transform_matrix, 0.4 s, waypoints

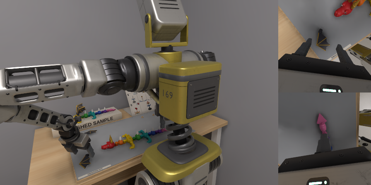R 278 -170 52, 0 1 -100, -99 11 0, 0. L 253 299 73, 27 -29 -92, -73 -68 0, 78. Base. Camera -405 377 516, 83 -48 -27, -51 -86 -4
right matrix: -0.112 -0.994 0.000 0.278 -0.994 0.112 0.006 -0.170 -0.006 0.001 -1.000 0.052; gripper: 0.000
left matrix: 0.621 -0.734 0.274 0.253 -0.673 -0.679 -0.293 0.299 0.401 -0.002 -0.916 0.073; gripper: 0.078
base: 0.000 0.000 0.000

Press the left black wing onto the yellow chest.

right matrix: -0.112 -0.994 0.000 0.278 -0.994 0.112 0.006 -0.170 -0.006 0.001 -1.000 0.047
